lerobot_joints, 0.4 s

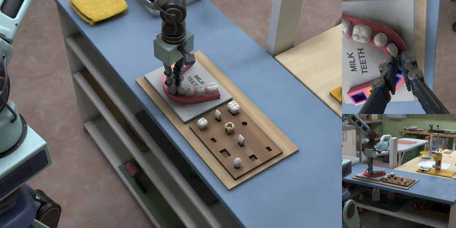R joints -28 61 -46 97 58 49 44, 544 -44 70, 0 1 -100, -100 0 0, 11. Torso joints 397. Base. Camera -233 -851 1239, 45 48 -76, 71 -70 -2
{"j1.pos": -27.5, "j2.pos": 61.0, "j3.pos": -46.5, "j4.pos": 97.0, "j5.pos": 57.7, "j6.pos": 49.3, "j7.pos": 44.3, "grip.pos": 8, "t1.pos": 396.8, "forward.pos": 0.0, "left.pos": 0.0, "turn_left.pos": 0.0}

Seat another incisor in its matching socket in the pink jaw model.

{"j1.pos": -27.7, "j2.pos": 60.6, "j3.pos": -46.4, "j4.pos": 97.5, "j5.pos": 57.4, "j6.pos": 49.2, "j7.pos": 44.4, "grip.pos": 17, "t1.pos": 396.5, "forward.pos": -0.1, "left.pos": 0.0, "turn_left.pos": 0.0}
